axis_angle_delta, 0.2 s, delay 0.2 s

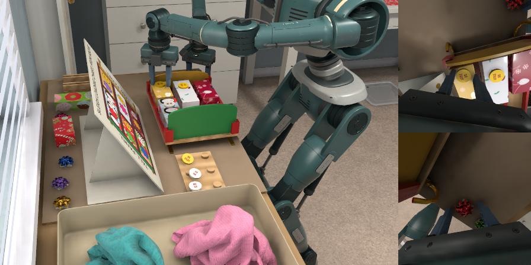R 305 -240 24, -1 1 -100, 69 -73 -1, 59. L 486 -126 103, -2 1 -100, -83 56 2, 41. Base. Camera 898 1141 817, -33 -76 -56, -92 38 4

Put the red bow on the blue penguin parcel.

right position: 0.0 0.0 0.0; gripper: 3.7
left position: 0.0 0.0 -0.1; rotation: -0.52 0.81 -0.25 0.1; gripper: 4.1
base: 0.0 0.0 0.0
